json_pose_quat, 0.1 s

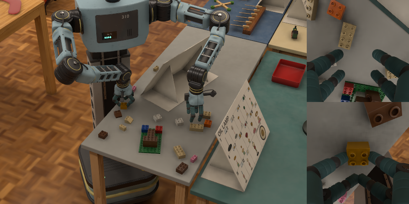R 171 6 26, -24 8 -97, -33 -94 0, 25, tips 19 -20 130, 19 21 131, -19 6 125, -19 -5 125. L 472 250 112, 0 0 -100, 99 -17 0, 42, tips 19 29 131, 19 -29 131, -19 -29 131, -19 29 131. Base. Camera 1936 -447 1429, -75 26 -61, 32 95 1
{"right": {"position": [0.171, 0.006, 0.026], "rotation": [0.021, -0.977, 0.166, 0.128], "gripper": 0.025, "thumb": [0.019, -0.020, 0.130], "index": [0.019, 0.021, 0.131], "middle": [-0.019, 0.006, 0.125], "ring": [-0.019, -0.005, 0.125]}, "left": {"position": [0.472, 0.250, 0.112], "rotation": [0.001, 0.765, 0.644, -0.001], "gripper": 0.042, "thumb": [0.019, 0.029, 0.131], "index": [0.019, -0.029, 0.131], "middle": [-0.019, -0.029, 0.131], "ring": [-0.019, 0.029, 0.131]}, "base": [0.000, 0.000, 0.000]}

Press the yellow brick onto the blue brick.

{"right": {"position": [0.185, 0.010, 0.041], "gripper": 0.010, "thumb": [0.019, 0.006, 0.119], "index": [0.019, -0.017, 0.110], "middle": [-0.019, -0.013, 0.114], "ring": [-0.019, 0.014, 0.113]}, "left": {"gripper": 0.043, "index": [0.019, -0.030, 0.131], "ring": [-0.019, 0.030, 0.131]}}
